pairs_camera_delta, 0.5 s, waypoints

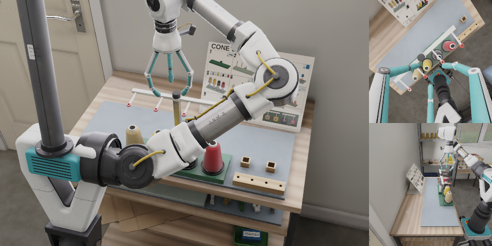R -41 -105 1266, 4 73 68, 1 68 -73, 71, tips 0 -42 199, 36 21 199, -36 21 200. Base. Camera 1103, -4 -74 -68

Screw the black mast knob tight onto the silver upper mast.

position x=-6 y=+11 z=-20 rotation rx=-0.3 ry=+0.0 rz=+0.1 grip=+1 thumb thumb_x=+0 thumb_y=+0 thumb_z=+0 index index_x=+1 index_y=+0 index_z=+0 middle middle_x=+0 middle_y=+0 middle_z=+0 | base forward=+0 left=+0 turn_left=+0.0
